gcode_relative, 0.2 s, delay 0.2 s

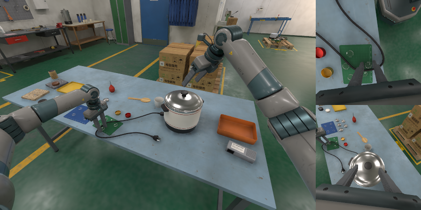R 780 36 316, 33 38 -87, 76 -65 0, 78. L 607 517 15, 0 0 -100, -99 15 0, 34. Camera 140 27 639, 76 22 -61, 28 -96 0

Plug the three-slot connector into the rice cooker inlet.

T2 G91 G1 X-0.1 Y0.9 Z-0.1 A0.0 B0.0 C0.0 S27.8
